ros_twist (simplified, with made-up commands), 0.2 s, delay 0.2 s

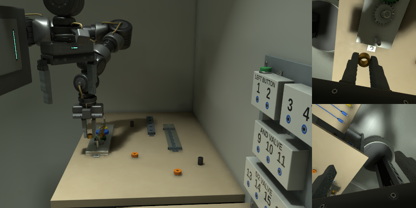R 419 -223 356, 0 0 -100, -59 -80 0, 110. L 336 180 94, 0 -1 -100, 99 12 0, 21. Base. Camera 654 -881 517, -5 96 -27, 100 6 0

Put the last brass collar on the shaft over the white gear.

right_twist: {linear: {x: 0.000, y: 0.000, z: 0.000}, angular: {x: 0.00, y: 0.00, z: 0.00}}
right_gripper: {position: 0.110}
left_twist: {linear: {x: 0.014, y: 0.137, z: -0.059}, angular: {x: 0.00, y: 0.00, z: 0.00}}
left_gripper: {position: 0.000}
cmd_vel: {linear: {x: 0.000, y: 0.000}, angular: {z: 0.00}}
